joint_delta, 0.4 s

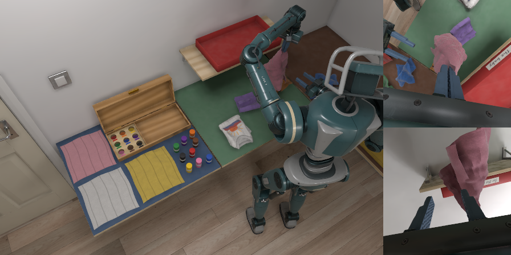R joints -7 24 -30 133 -9 -29 24, 431 -65 293, 88 48 -5, -48 88 -2, 51. L joints 112 18 -90 76 109 -102 18, 490 61 460, 0 1 -100, 67 74 0, 2. Torso joints 463. Base. Camera -598 735 1570, 53 -10 -84, -17 -99 2

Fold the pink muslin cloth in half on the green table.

R500501500500501501500500 L500501500501500500501498 B500500500
